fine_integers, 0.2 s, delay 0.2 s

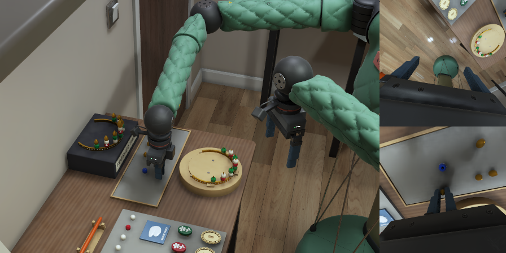R 838 -86 829, 0 0 -100, -55 -84 0, 12. L 608 207 1120, 0 0 -100, 0 -100 0, 110. Base. Camera 1144 1067 1948, -26 -74 -62, -95 31 3
83813,-8598,82932,-30091,8952,30,1229,60813,20670,112004,-31415,-1,37,11000,0,0,0

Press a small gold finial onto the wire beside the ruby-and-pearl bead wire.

76989,-9463,87311,-30091,8975,0,18,60745,20644,112052,-31418,-2,29,11000,25,10,3
